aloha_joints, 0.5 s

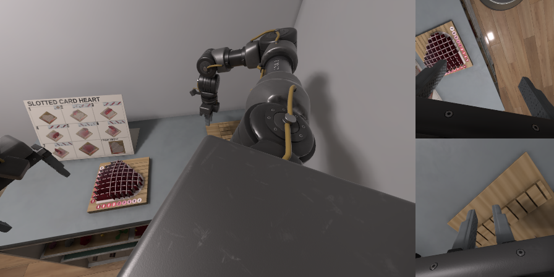R joints 103 88 -123 96 -70 -1 -87, 332 -634 150, 0 1 -100, 7 -100 -1, 24. L joints 135 -11 -121 95 -45 40 -160, 454 -56 394, 0 0 -100, 0 100 0, 110. Torso joints 857. Base. Head -66 49. Camera 82 -72 730, 27 -60 -75, -91 -41 0
[2.349, -0.197, -2.116, 1.654, -0.780, 0.702, -2.786, 1.00, 1.805, 1.534, -2.148, 1.675, -1.229, -0.021, -1.512, 0.22, 0.857, 0.000, 0.000, 0.000, -1.144, 0.855]

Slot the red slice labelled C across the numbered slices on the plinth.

[2.348, -0.198, -2.117, 1.653, -0.780, 0.703, -2.787, 1.00, 1.730, 1.668, -2.064, 1.238, -1.252, 0.092, -2.401, 0.22, 0.857, 0.000, 0.000, 0.000, -1.143, 0.855]
